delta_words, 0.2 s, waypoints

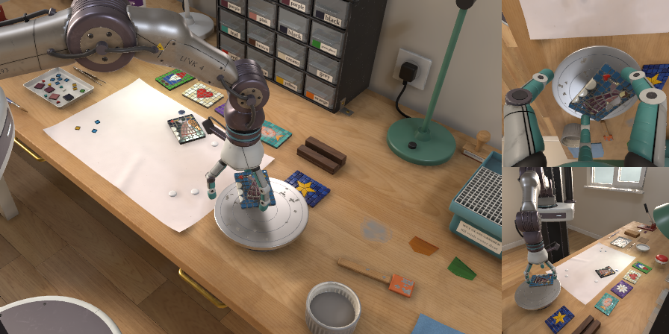R -3 704 677, -3 100 -1, 96 3 28, 97, tips 0 -52 124, 49 28 123, -49 28 124. Camera 1561, 2 69 72, 100 -2 0

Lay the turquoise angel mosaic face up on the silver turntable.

R right 13 down 21 near 25 cw 3 close 15i491496501m509495501
